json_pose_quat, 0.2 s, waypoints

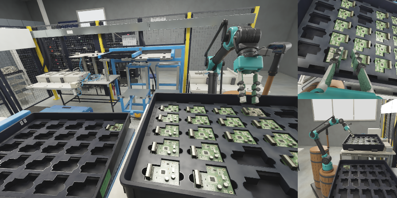R 519 258 1345, 46 42 -79, 71 -70 4, 28. Camera 1073 429 1583, -48 -76 -44, -83 56 -6
{"arm": {"position": [0.519, 0.258, 1.345], "rotation": [0.108, -0.868, -0.373, -0.309], "gripper": 0.028}}

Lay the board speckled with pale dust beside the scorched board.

{"arm": {"position": [0.520, 0.259, 1.327], "rotation": [0.107, -0.868, -0.373, -0.309]}}
